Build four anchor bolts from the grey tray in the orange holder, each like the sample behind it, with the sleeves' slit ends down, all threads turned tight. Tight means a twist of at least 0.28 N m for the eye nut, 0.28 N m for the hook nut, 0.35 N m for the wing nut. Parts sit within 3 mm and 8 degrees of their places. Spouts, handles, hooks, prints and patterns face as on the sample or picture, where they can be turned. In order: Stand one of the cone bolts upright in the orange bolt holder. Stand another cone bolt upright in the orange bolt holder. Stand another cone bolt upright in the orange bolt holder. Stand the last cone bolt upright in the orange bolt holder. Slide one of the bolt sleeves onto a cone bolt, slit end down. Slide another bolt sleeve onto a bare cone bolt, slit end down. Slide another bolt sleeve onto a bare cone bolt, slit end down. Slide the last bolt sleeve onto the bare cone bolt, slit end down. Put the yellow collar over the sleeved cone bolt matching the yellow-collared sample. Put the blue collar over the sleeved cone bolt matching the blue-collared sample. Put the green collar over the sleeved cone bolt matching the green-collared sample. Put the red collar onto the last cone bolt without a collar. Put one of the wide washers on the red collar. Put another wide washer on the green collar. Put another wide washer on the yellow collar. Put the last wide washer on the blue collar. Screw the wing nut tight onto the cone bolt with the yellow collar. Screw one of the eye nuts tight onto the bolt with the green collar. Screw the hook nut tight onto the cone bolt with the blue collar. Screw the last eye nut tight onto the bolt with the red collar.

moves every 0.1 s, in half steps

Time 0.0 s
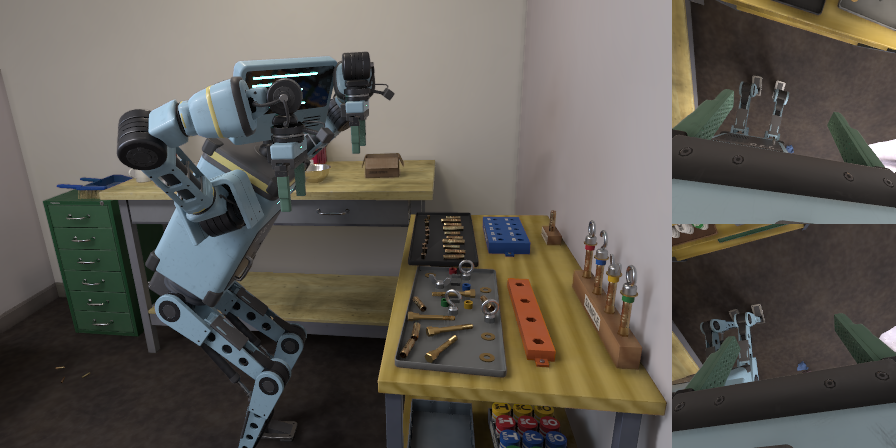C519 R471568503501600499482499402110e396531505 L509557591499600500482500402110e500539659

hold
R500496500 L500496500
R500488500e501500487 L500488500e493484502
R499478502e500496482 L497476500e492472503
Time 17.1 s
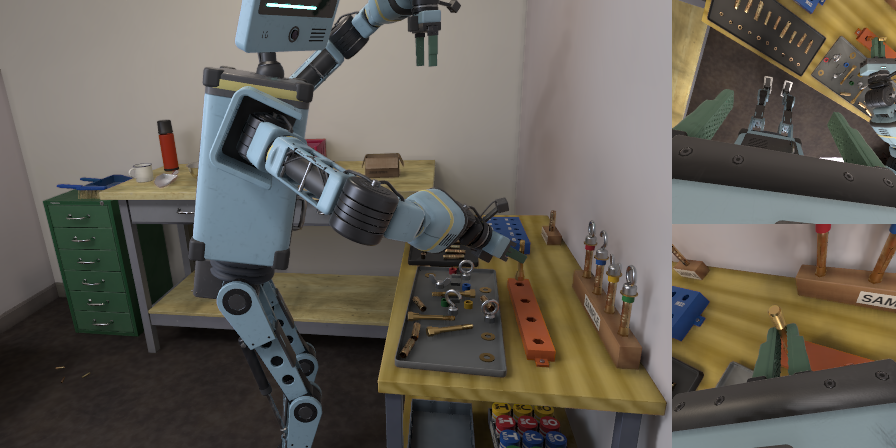C519 R600614519580554526531500405009e505559452 L556505596500600500510500401110e507483646

R500512497500494497500
R498518496
R498518499
R500518500
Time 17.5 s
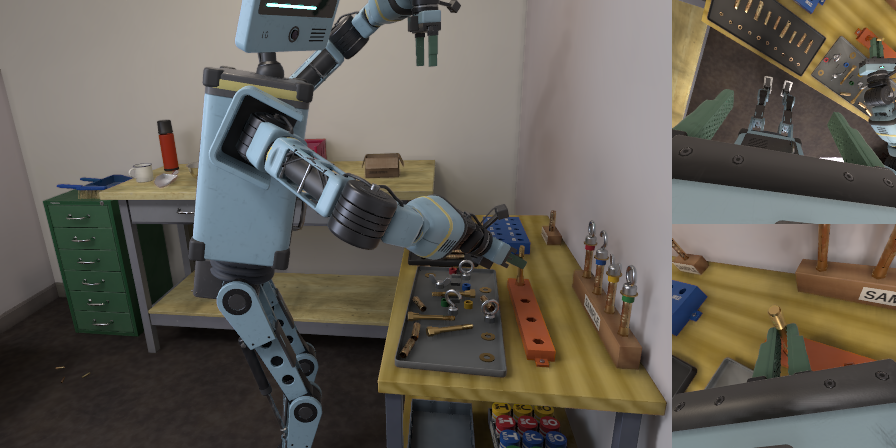C519 R600618518580553528534500406009e505561452 L556505596500600500510500401110e507483646

R500520500
R500516500
hold
hold
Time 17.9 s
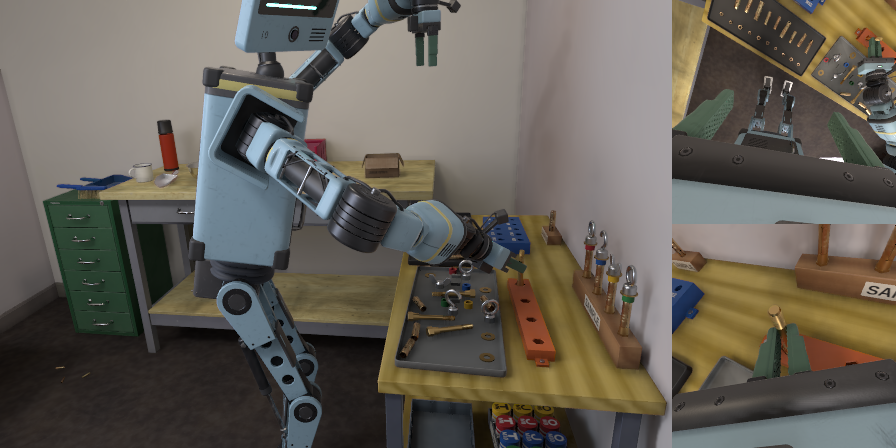C519 R600620518580553528534500406009e505563453 L556505596500600500510500401110e507483646

R500502500499500502510
hold
hold
hold
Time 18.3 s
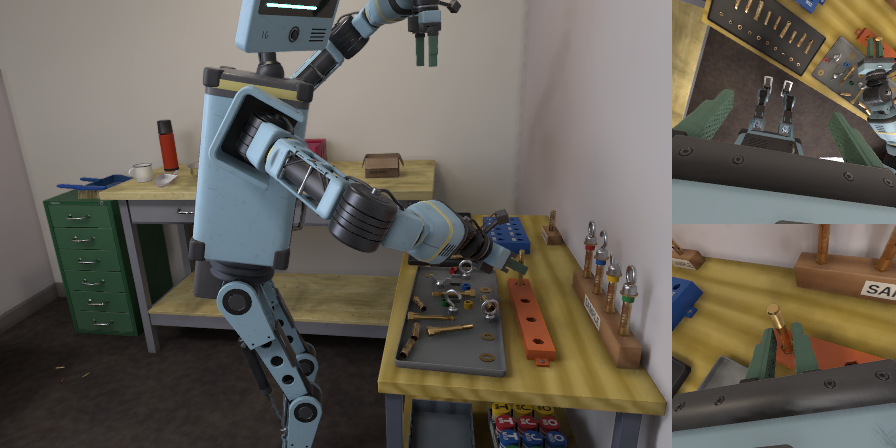C519 R600620518579554528534499406019e505563453 L556505596500600500510500401110e507483646

hold
R490492496
R477480493
R461476481499504513500
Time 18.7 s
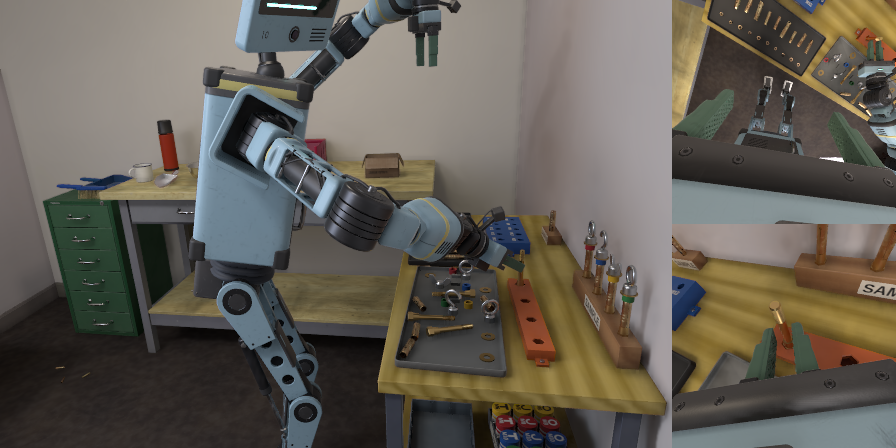C519 R597618517579555528533500406019e503561451 L556505596500600500510500401110e507483646

R443478471498508533500
R435488464495512549500
R431498463494512556500
R430502462492514560500
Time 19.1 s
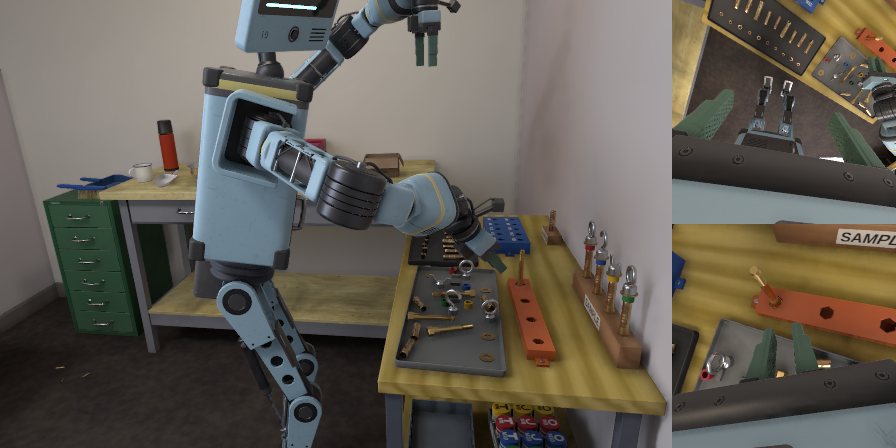C519 R583616509558580519524506403019e500551446 L556505596500600500510500401110e507483646

R427500459493514566500
R422498461493514568500
R420494461493516568500
R420494461492516567500e515482508
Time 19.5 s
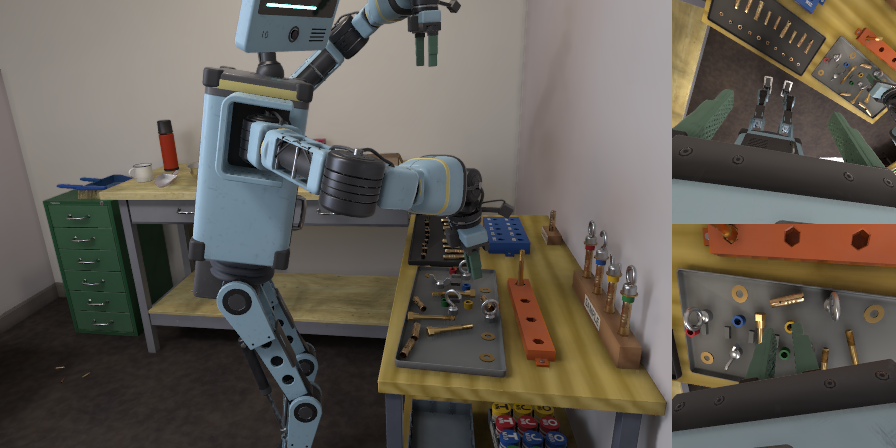C519 R566615501515598510508509401019e501546445 L556505596500600500510500401110e507483646

R422490461493514566500e518484510
R422490461492514567500
R420494461492516567500
R428508466494514561500
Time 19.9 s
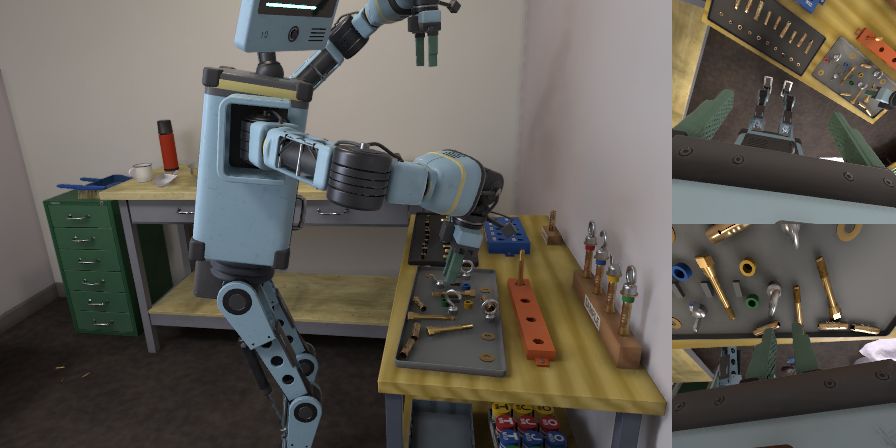C519 R550613493469595506494504400019e504544447 L556505596500600500510500401110e507483646

R443530471495512551500
R462546480497508534500
R481548491497504516500
R494536498
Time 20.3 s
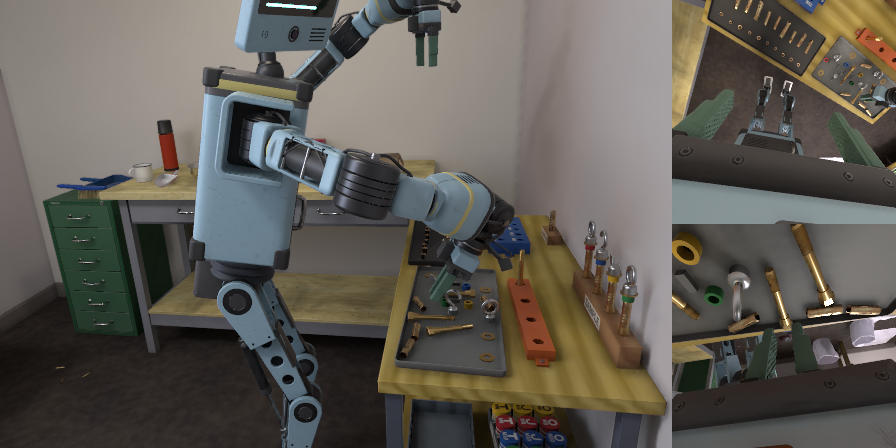C519 R543622489451587506488500401019e507548450 L556505596500600500510500401110e507483646

hold
R500502500500500500500
hold
hold
R502514501
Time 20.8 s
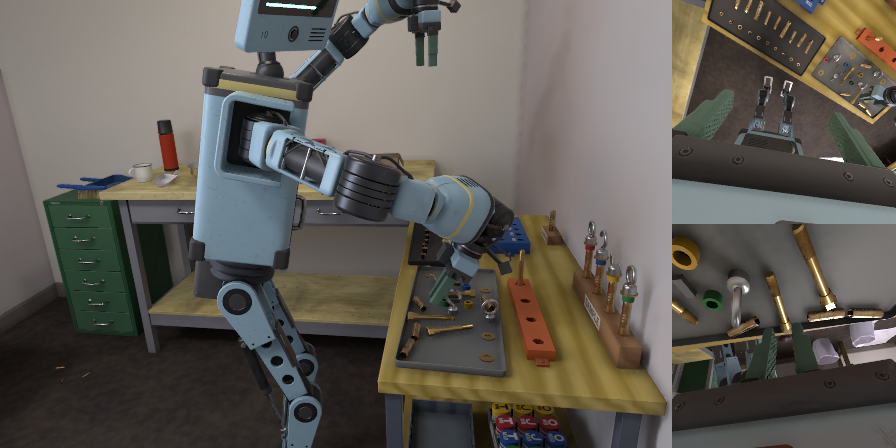C519 R543623489450587506488500401019e507549451 L556505596500600500510500401110e507483646

R502526501
R500538500
R500542500
R500536500e509508508
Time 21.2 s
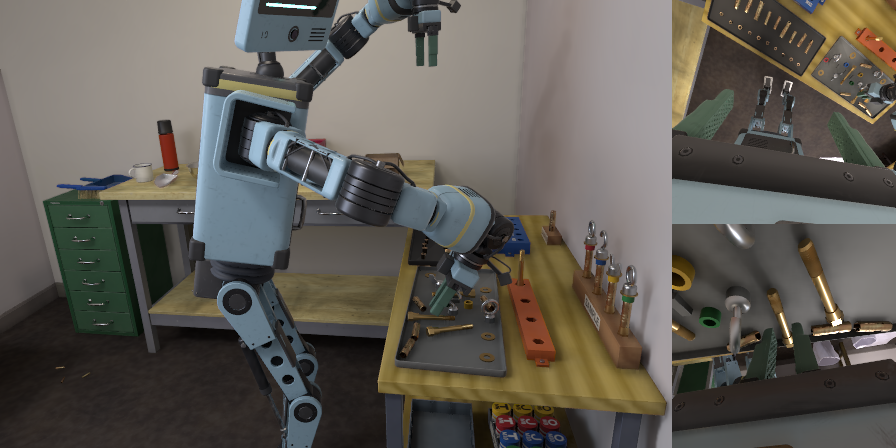C519 R543631489450587505488500401019e509552452 L556505596500600500510500401110e507483646

R500526500
hold
R500504500
hold
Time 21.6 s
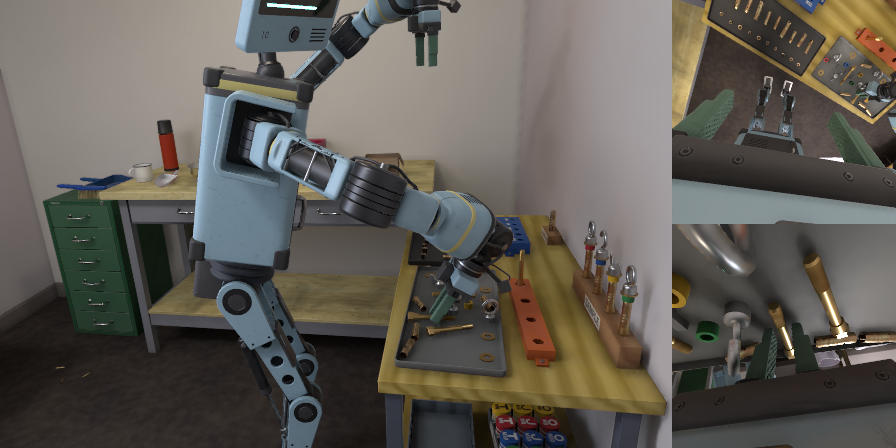C519 R543634489451587506488500401019e509553453 L556505596500600500510500401110e507483646

hold
R500500500500500500481
hold
hold
hold
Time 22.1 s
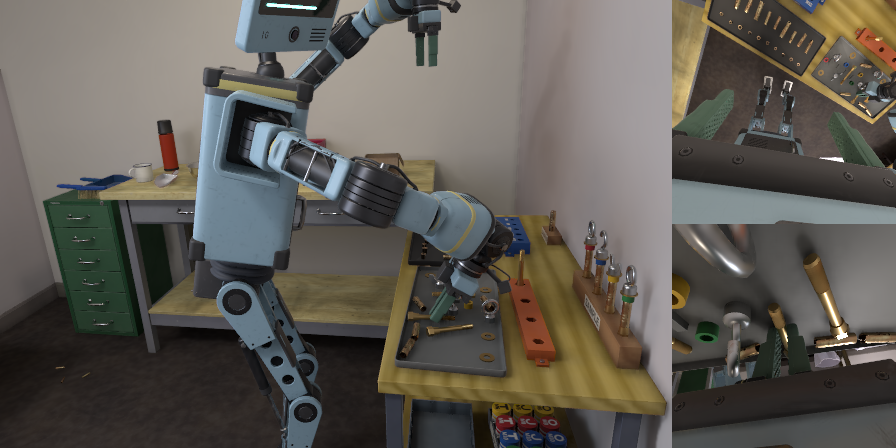C519 R543634489451587506488500401009e509553453 L556505596500600500510500401110e507483646

hold
hold
R500478500
R504456498501498496500
R524438494503496479500
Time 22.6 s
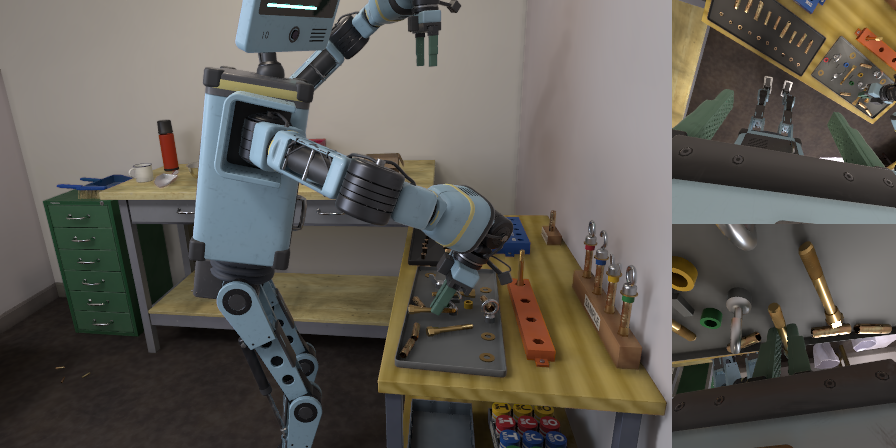C519 R544628489454588505489501401009e508551451 L556505596500600500510500401110e507483646

R543434487503492460500
R561442482505488443500
R572458481507486434500
R575466481507486432500
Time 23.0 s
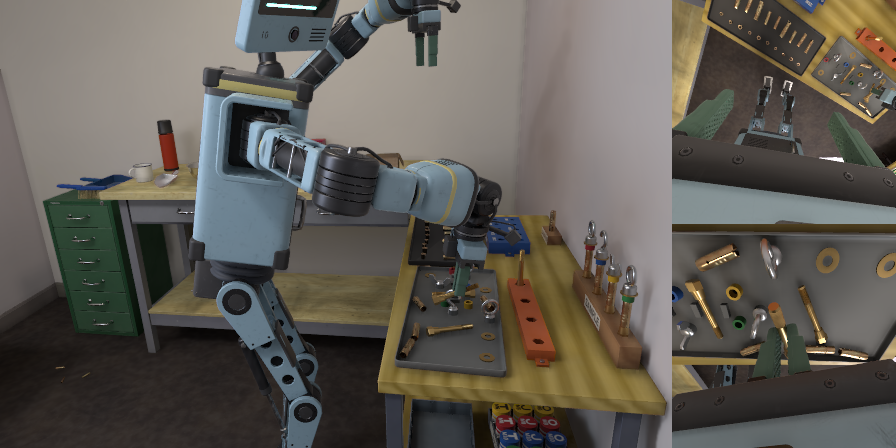C519 R557617485494600507500507400009e498545444 L556505596500600500510500401110e507483646

R578464481507484429500
R578462481508484427500
R577460482507486429500
R577458482507486429500
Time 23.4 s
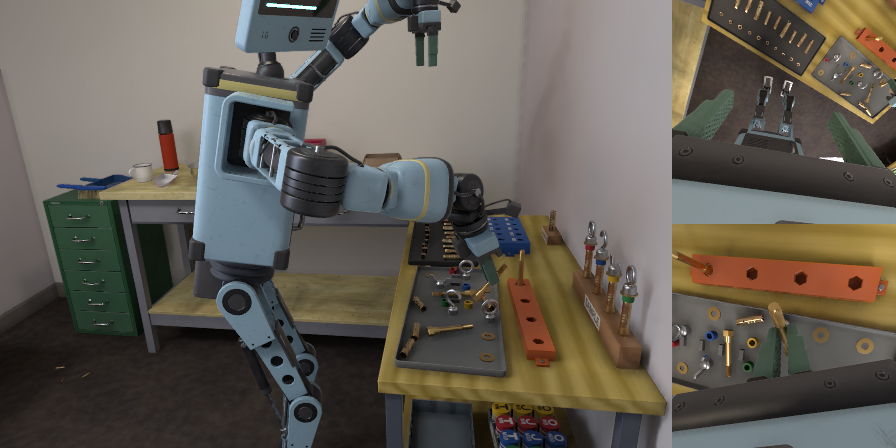C519 R574609482543589514515508401009e486542438 L556505596500600500510500401110e507483646

R574458483508486430500
R566466483507486437500
R556478485505488443500
R546492487505490451500
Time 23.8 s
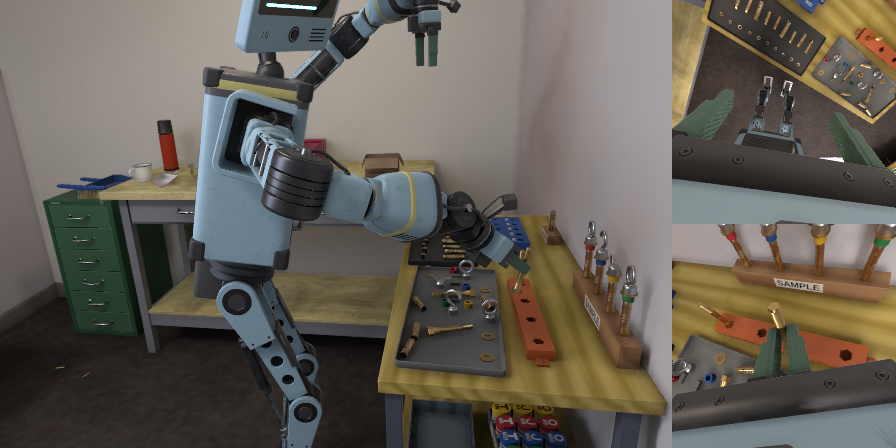C519 R587602478576561523528502404009e480542436 L556505596500600500510500401110e507483646

R529512494504494469500
R518526497503496481500
R514532496502496486500
R511536496501498487500
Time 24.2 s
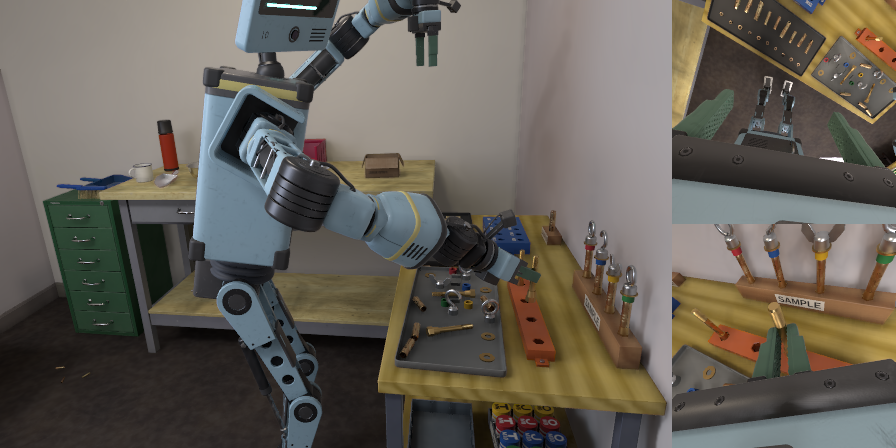C519 R592607477583548527531500405009e481547436 L556505596500600500510500401110e507483646

R504542498
R500542497
R501522498
R500508500500500500500
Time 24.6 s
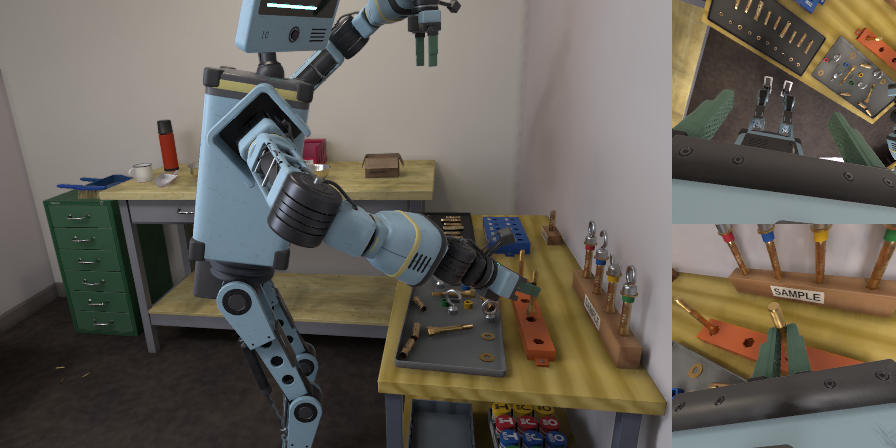C519 R592614477584546527531499405009e482553438 L556505596500600500510500401110e507483646

hold
hold
R500506500501496498500
R500514500501492498500
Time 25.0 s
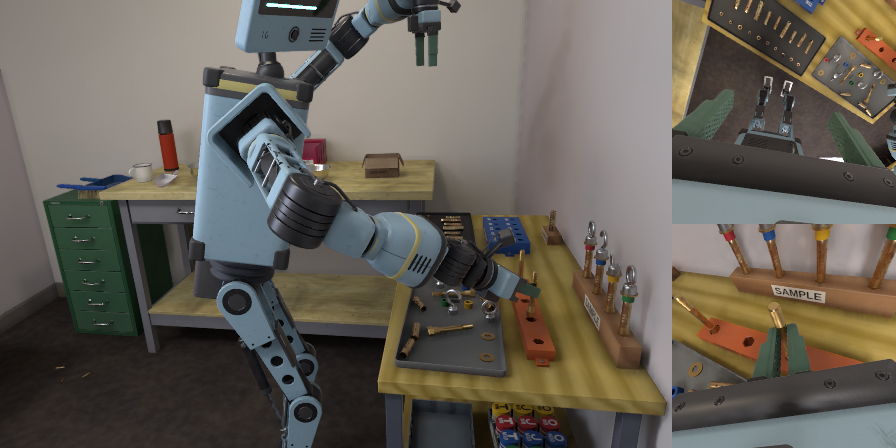C519 R592615477584546529533499406009e482554438 L556505596500600500510500401110e507483646

R500518500501494498500
R502518501
R499522502
R497522500
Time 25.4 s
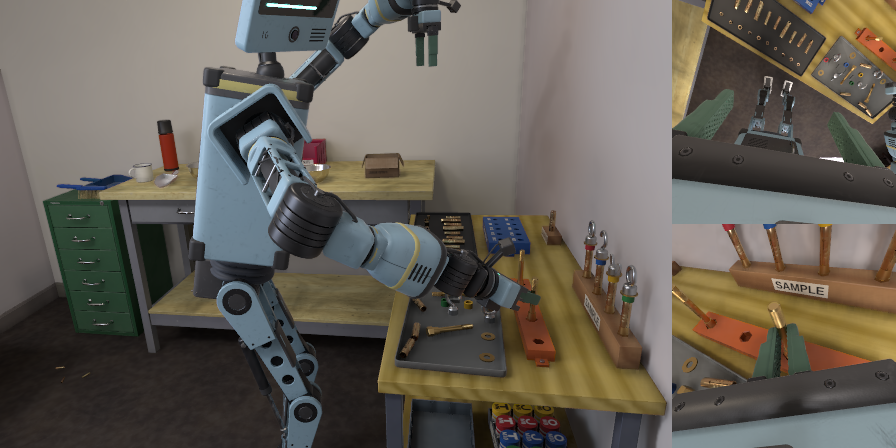C519 R592619477584545531535499406009e481558439 L556505596500600500510500401110e507483646

R498514499
hold
hold
hold
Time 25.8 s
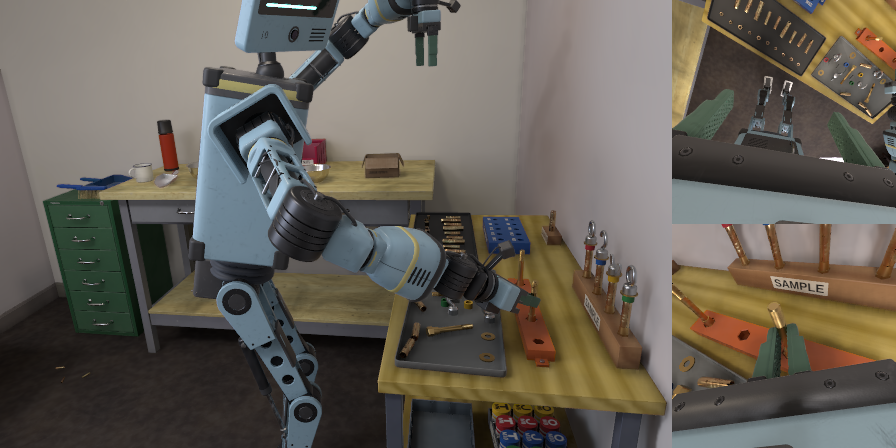C519 R592620477584545531535499406009e481560439 L556505596500600500510500401110e507483646

R498504499499500502513
hold
R500500500
hold
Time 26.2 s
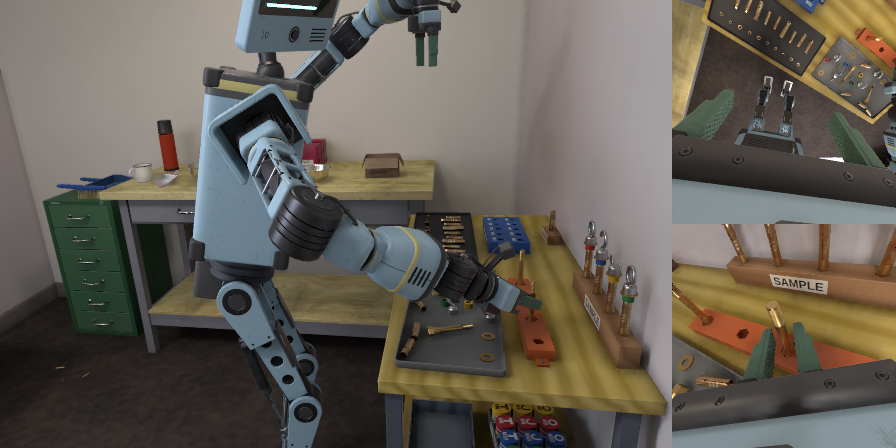C519 R592621477583546531535499406022e481559439 L556505596500600500510500401110e507483646

R497496500
R487488497
R477480493
R479480497500498503500
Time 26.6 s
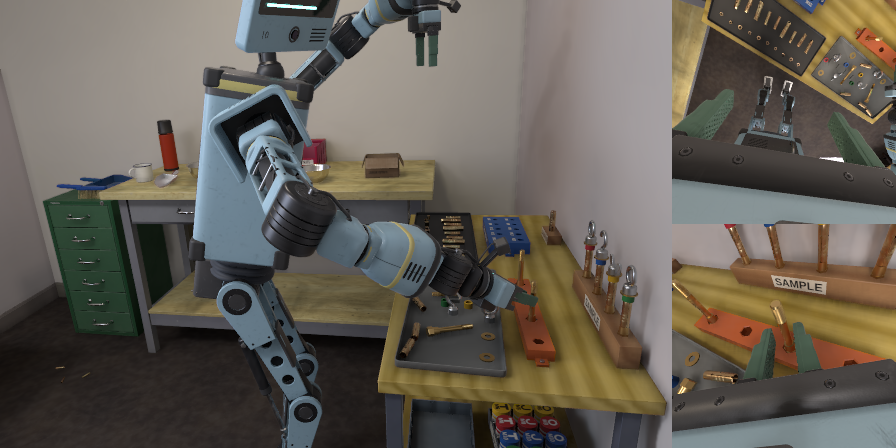C519 R589618476583546531535499406022e479557438 L556505596500600500510500401110e507483646

R484484500499500507500
R487484497496502510500
R487486497496500510500
R484488497498500511500
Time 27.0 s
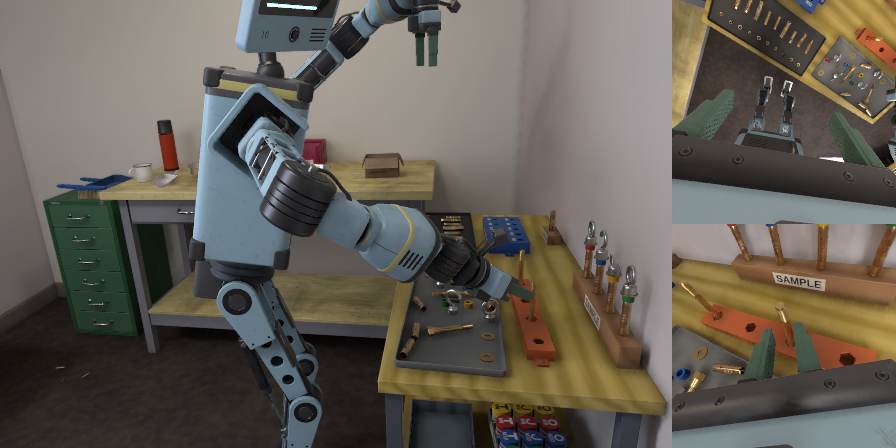C519 R586614476580552530535500406022e479548436 L556505596500600500510500401110e507483646

R484494497497502513500
R484500497495502514500
R484506500495502517500
R486508501496502520500
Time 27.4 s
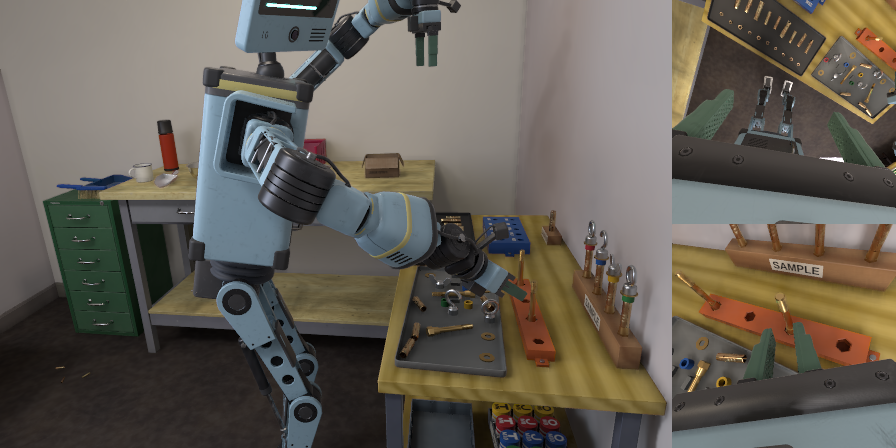C519 R583614475574562526533501406022e479543436 L556505596500600500510500401110e507483646

R486508504494500522500
R486508504496500520500
R485508502496500520500
R475512502489502533500
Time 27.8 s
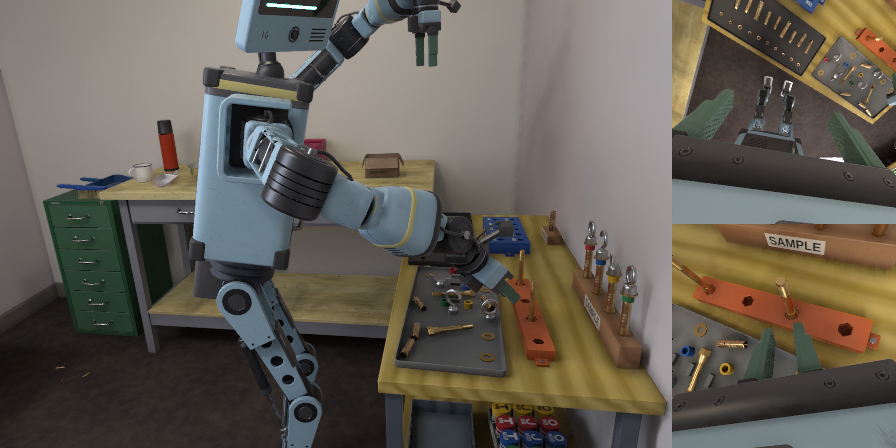C519 R579617476563574523532502405022e481542436 L556505596500600500510500401110e507483646

R460516503483504552500
R452518506481504561500
R449520503481504564500
R448518502481504564500
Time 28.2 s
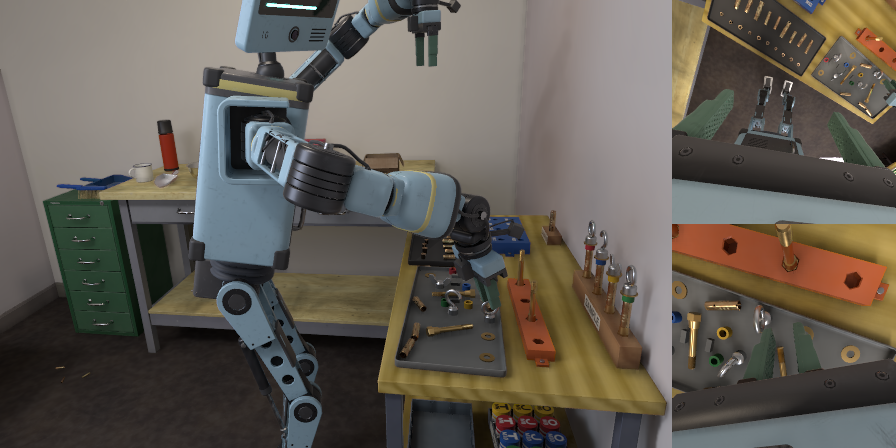C519 R569620476525596510528503404022e488541439 L556505596500600500510500401110e507483646

R448512502480504565500
R448512502480504565500
R451512502480506565500
R451510502481506561500
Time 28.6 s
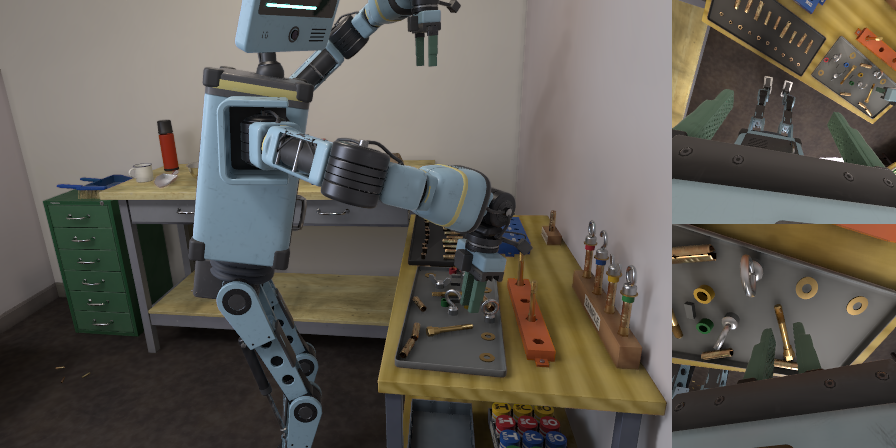C519 R558623477479598497524502403022e502542446 L556505596500600500510500401110e507483646

R455506500482504556500
R466504499486504543500
R477502501491502529500e533502529
R489502501495500514500e518496516
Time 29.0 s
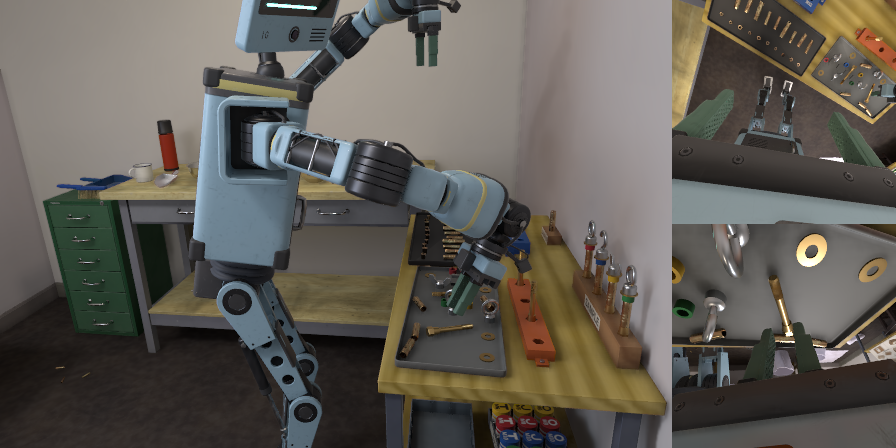C519 R551623477452587489522500402022e512544454 L556505596500600500510500401110e507483646

R497500500
hold
hold
R500512497
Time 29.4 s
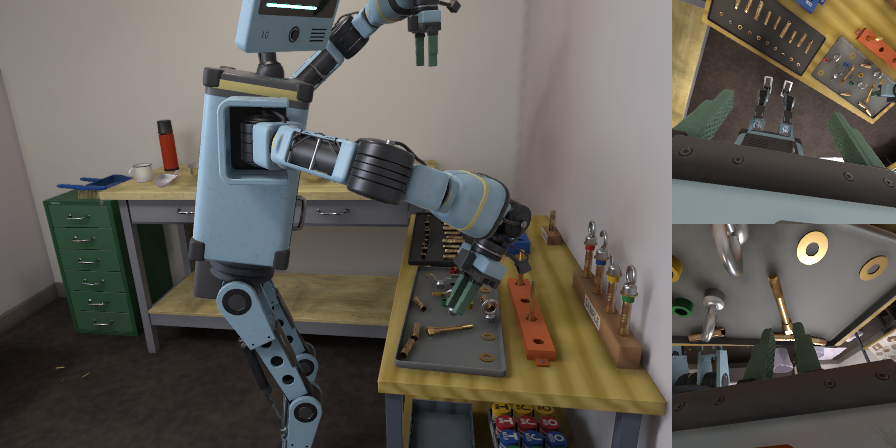C519 R551624477452587489522500402022e513544455 L556505596500600500510500401110e507483646

R498526499500502500500
R498538499
R498542499
R498536499
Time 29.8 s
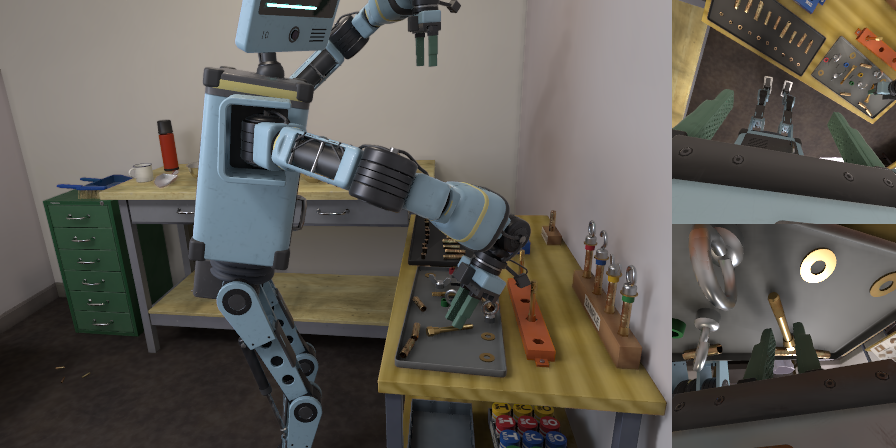C519 R550632477451587489521500402022e514547456 L556505596500600500510500401110e507483646

R498524499
R500512500
hold
hold
R500500500
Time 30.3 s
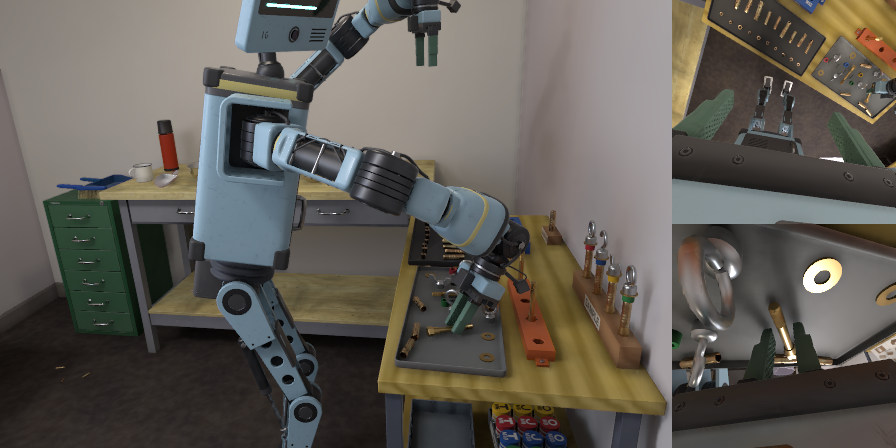C519 R550634477452587489521500402022e515549457 L556505596500600500510500401110e507483646

R500500500500500500478
hold
hold
hold
hold
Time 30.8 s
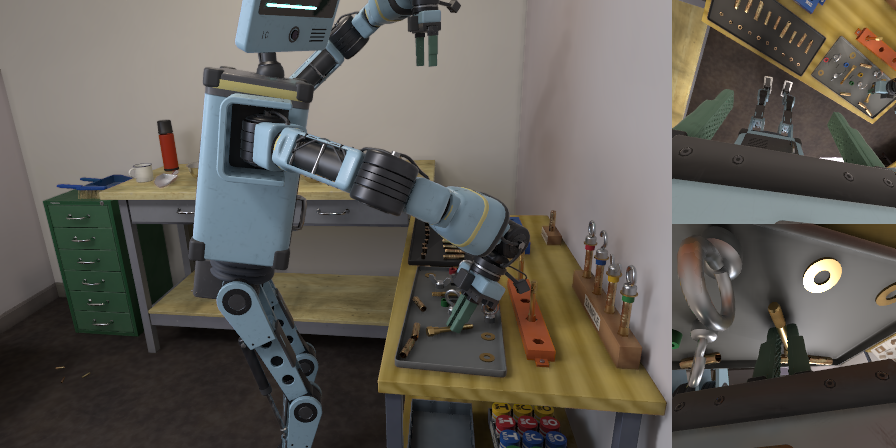C519 R550634477452587489521500402009e515549457 L556505596500600500510500401110e507483646

hold
hold
Re494514498
Re488526495
Re486530495
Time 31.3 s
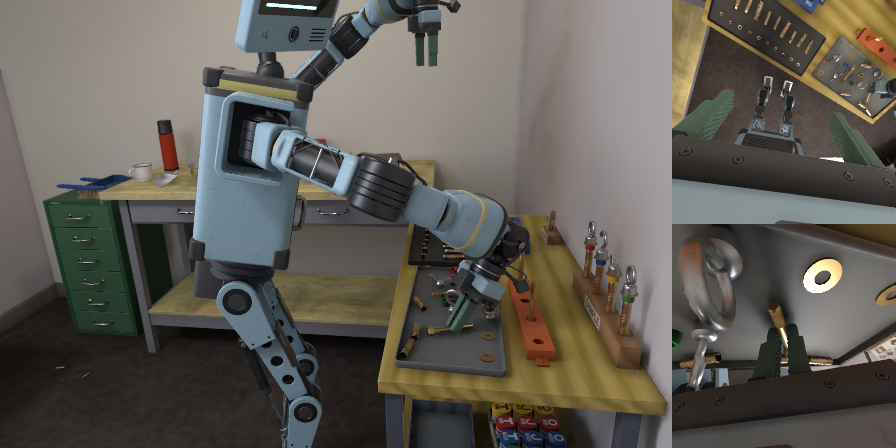C519 R550634477452587489521500402009e513552456 L556505596500600500510500401110e507483646

Re487530497
Re489530498
Re489530498
R500500500e489530501
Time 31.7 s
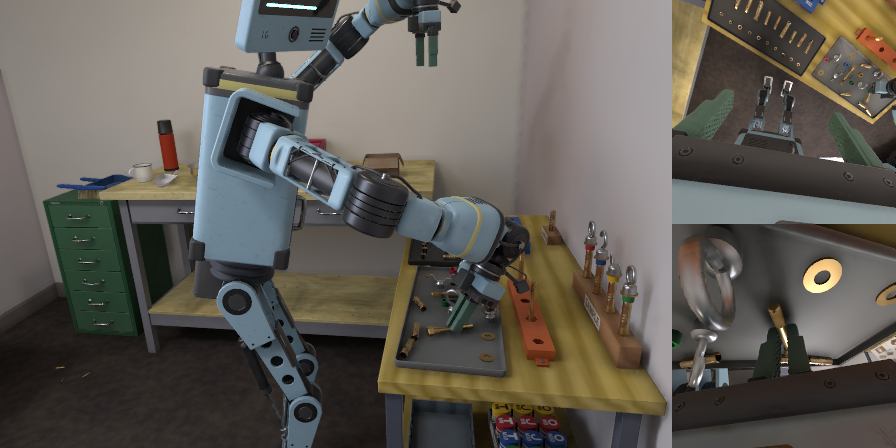C519 R550634477452587489521500402009e511558456 L556505596500600500510500401110e507483646

Re490530502
Re489530504
R500502500e489530504
Re490530505 L500500500
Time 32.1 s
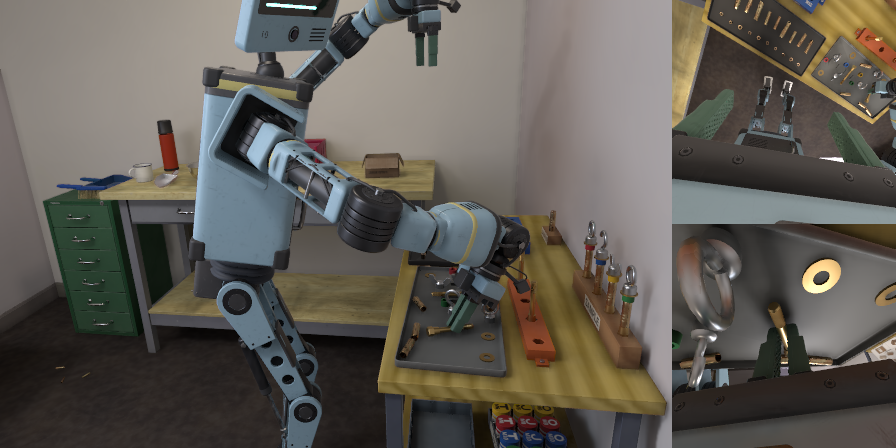C519 R550634477452587489521500402009e508564456 L556505596500600500510500401110e507483646

Re489532506
Re491532508
Re489530509
R500500500e491532511
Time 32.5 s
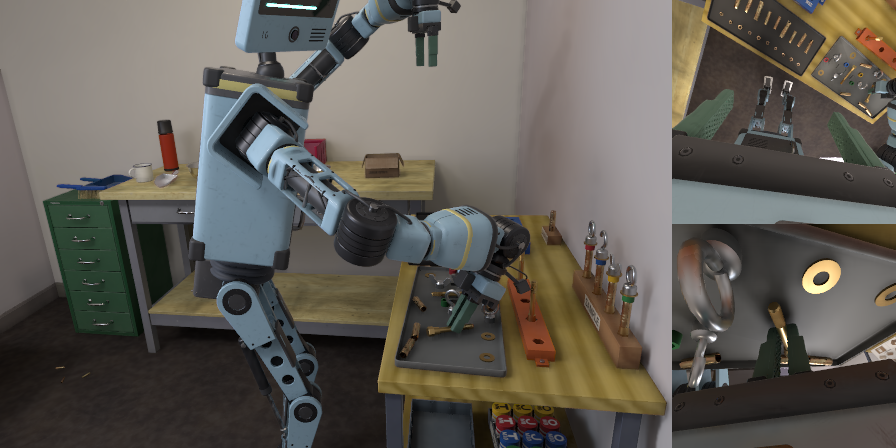C519 R550634477452587489521500402009e506571457 L556505596500600500510500401110e507483646

R502498501e491530511
R500484500e496508502
R501464498501500498500e499480489
R511442494503500487500e492456469
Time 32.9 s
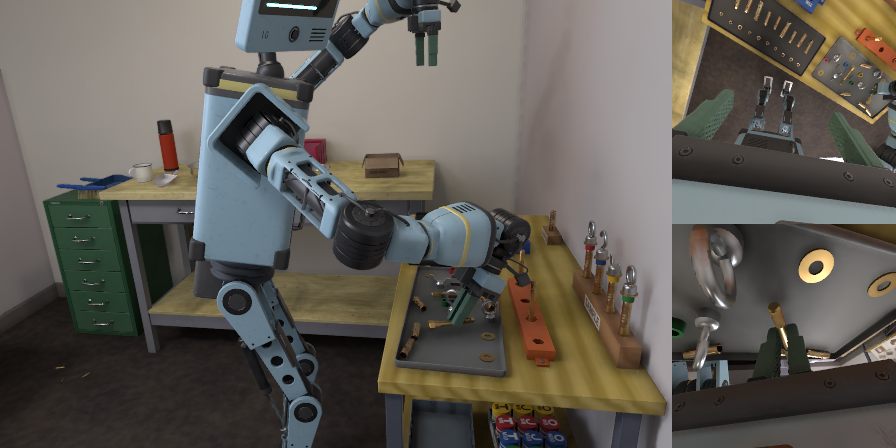C519 R551629476453588490521500402009e505572457 L556505596501600500510500401110e507483646

R521430489507498474500e480452459
R536442481511498457500
R548464473515498444500
R552484471517496438500
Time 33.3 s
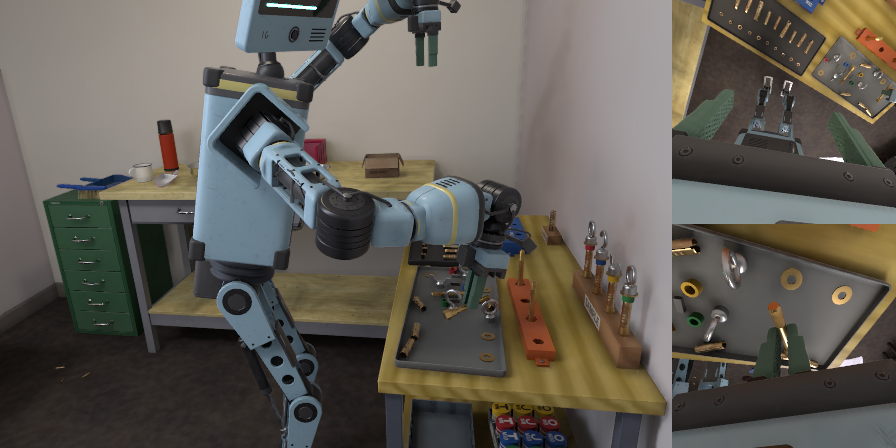C519 R559619472485599498523501403009e497563447 L556505596500600500510500401110e507483646

R555488471517496435500
R556488472518496434500
R556486472518496434500
R555484471517496435500
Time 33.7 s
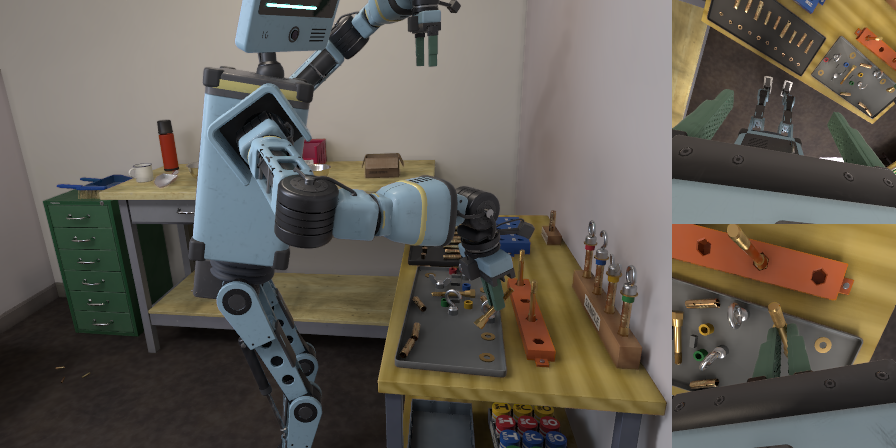C519 R571616466533594511527502404009e482554438 L556505596500600500510500401110e507483646

R554482472519496436500
R552482471519496436500
R551480470517498435500
R539484473512498450500
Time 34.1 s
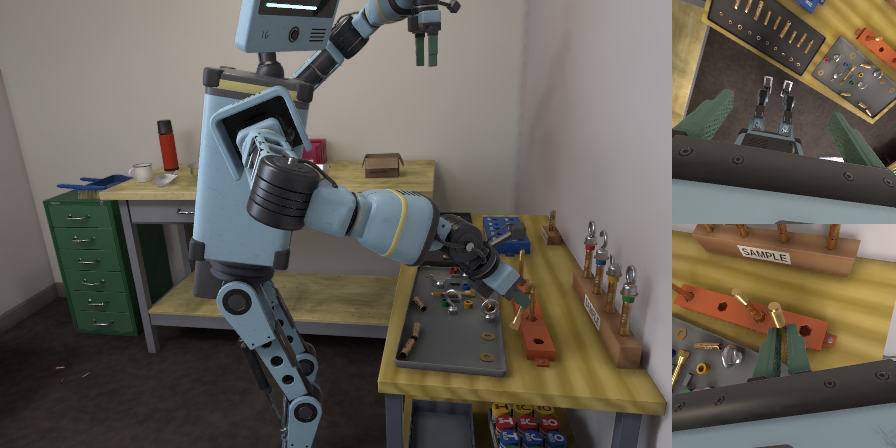C519 R582612461570568523530501405009e474545434 L556505596500600500510500401110e507483646

R524492481508500470500
R516496488504500480500
R511498494505500483500
R512496492505500483500
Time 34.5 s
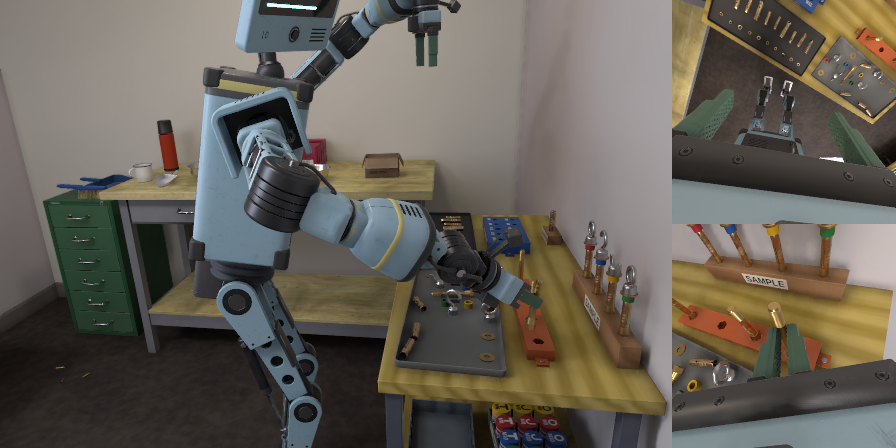C519 R585611458579556526531500405009e473546434 L556505596500600500510500401110e507483646

R512496492505498483500
R511502491503500484500
R505518491502500489500e489546506
R505524494501500493500
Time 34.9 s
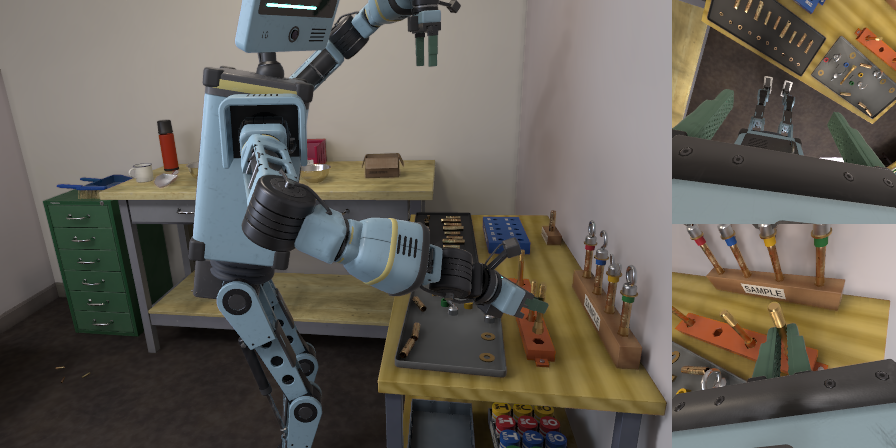C519 R587613457584547527532499405009e471553435 L556505596500600500510500401110e507483646

R503516500
R500506500
hold
hold
R500508503501500498500
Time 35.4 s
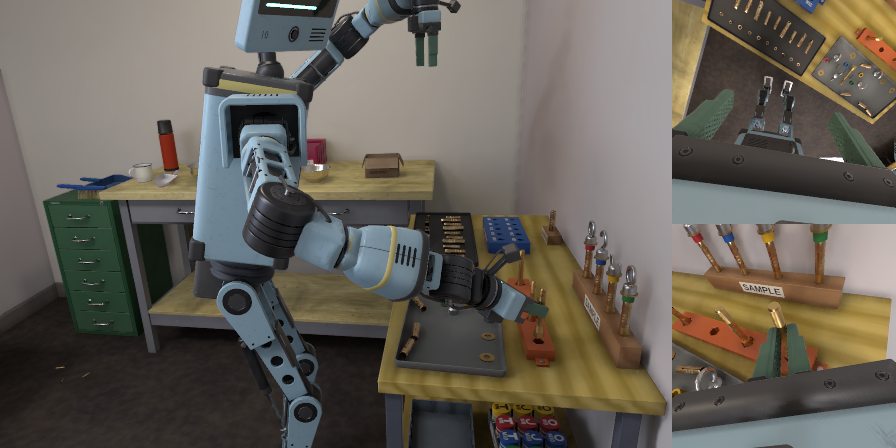C519 R587614457584547527532499405009e471556436 L556505596500600500510500401110e507483646

R500516503503500497500
R499520502
R498518499501500498500
R500518500
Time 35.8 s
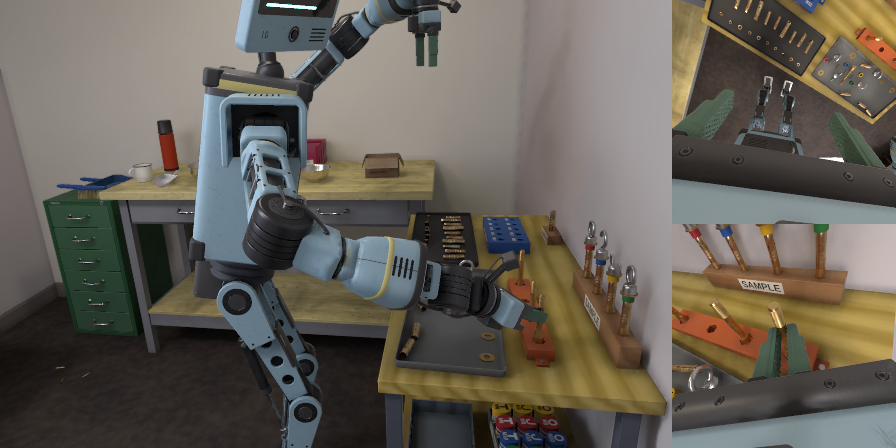C519 R587618457585545528532500405009e470562437 L556505596500600500510500401110e507483646

R499520502
R500514500
hold
hold
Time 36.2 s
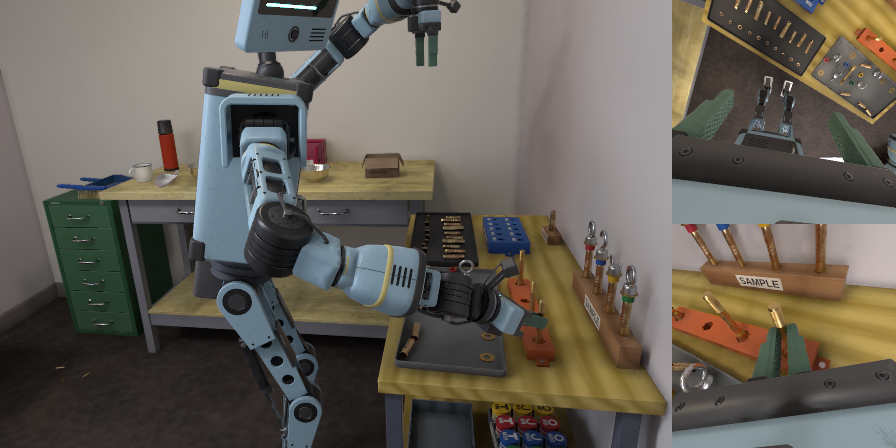C519 R588620457585544528531500405009e470566438 L556505596500600500510500401110e507483646

hold
R499502502500500500513
hold
hold
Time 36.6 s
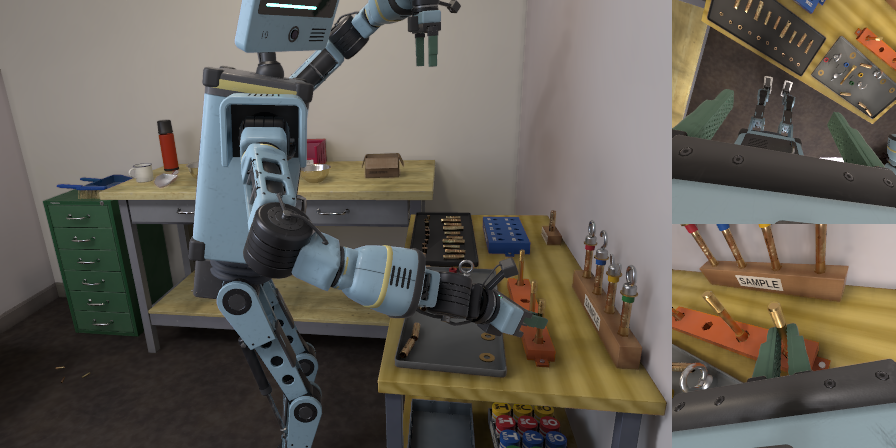C519 R587620457585544528531499405009e470566439 L556505596500600500510500401110e507483646

hold
hold
hold
R498496499
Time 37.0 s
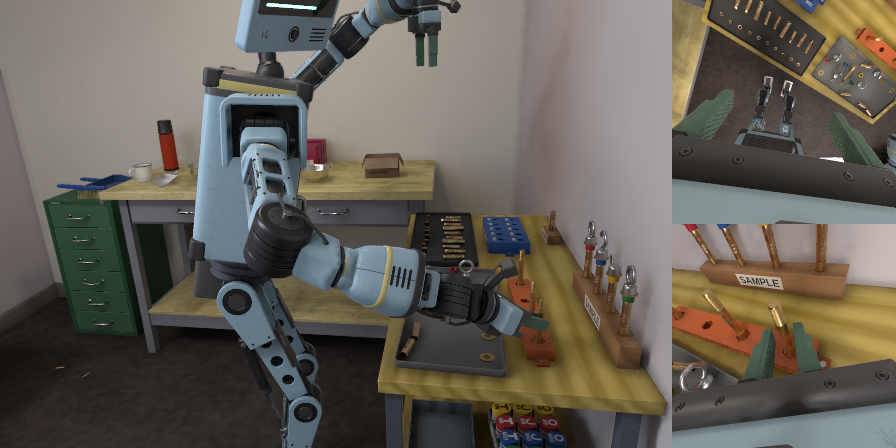C519 R587621457585544528531499405022e470566439 L556505596500600500510500401110e507483646

R487486494
R474476490
R475460492499498502500
R483446495
